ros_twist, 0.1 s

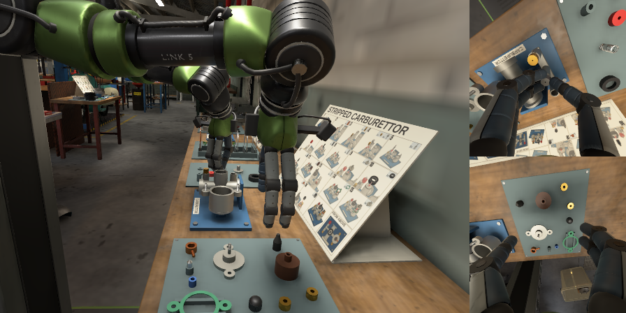R 480 -248 147, 0 0 -100, 0 -100 0, 99, tips 0 -59 145, 12 57 147, -12 57 147. L 410 75 89, 0 0 -100, 52 86 0, 5, tips 0 11 144, 12 -10 147, -12 -12 147. Base. Camera 388 -641 331, 8 96 -28, 100 -7 6

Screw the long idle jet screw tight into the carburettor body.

right_twist: {linear: {x: 0.000, y: 0.000, z: 0.000}, angular: {x: 0.00, y: 0.00, z: 0.00}}
right_gripper: {position: 0.099}
right_thumb: {thumb_x: 0.000, thumb_y: 0.000, thumb_z: 0.000}
right_index: {index_x: 0.000, index_y: 0.000, index_z: 0.000}
right_middle: {middle_x: 0.000, middle_y: 0.000, middle_z: 0.000}
left_twist: {linear: {x: 0.000, y: 0.000, z: 0.000}, angular: {x: 0.01, y: -0.01, z: -0.94}}
left_gripper: {position: 0.000}
left_thumb: {thumb_x: 0.000, thumb_y: 0.000, thumb_z: 0.000}
left_index: {index_x: 0.000, index_y: 0.000, index_z: 0.000}
left_middle: {middle_x: 0.000, middle_y: 0.000, middle_z: 0.000}
cmd_vel: {linear: {x: 0.000, y: 0.000}, angular: {z: 0.00}}
